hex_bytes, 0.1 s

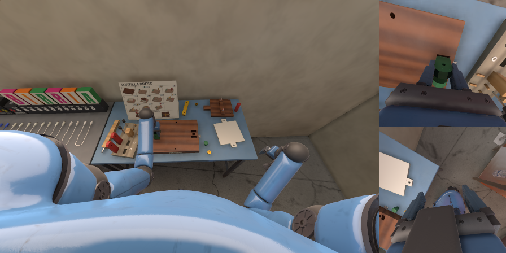R 432 670 218, 15 97 19, 66 5 -75, 94. L -239 773 427, 0 100 0, -100 0 -3, 39. Base. Camera 870, 0 84 54, 100 0 0

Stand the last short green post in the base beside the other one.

80080080080080080000080A80C809800800800B0E800800800
